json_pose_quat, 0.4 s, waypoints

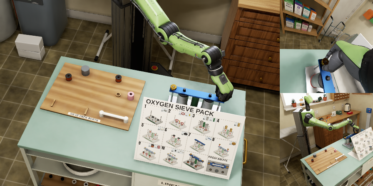R 756 -124 150, 0 0 -100, 100 7 0, 13, tips 13 27 125, 16 66 125, 7 44 70, -10 42 62. Base. Camera 1391 -1108 1500, -49 39 -78, 58 81 4
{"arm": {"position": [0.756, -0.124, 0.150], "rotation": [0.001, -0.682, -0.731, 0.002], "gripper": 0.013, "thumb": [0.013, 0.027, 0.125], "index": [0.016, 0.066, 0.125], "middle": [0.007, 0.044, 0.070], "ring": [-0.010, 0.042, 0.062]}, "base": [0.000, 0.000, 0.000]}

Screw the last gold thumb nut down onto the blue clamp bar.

{"arm": {"rotation": [0.001, -0.683, -0.730, 0.001], "gripper": 0.020, "thumb": [0.010, 0.023, 0.125], "index": [0.020, 0.070, 0.125], "middle": [0.007, 0.044, 0.069]}}
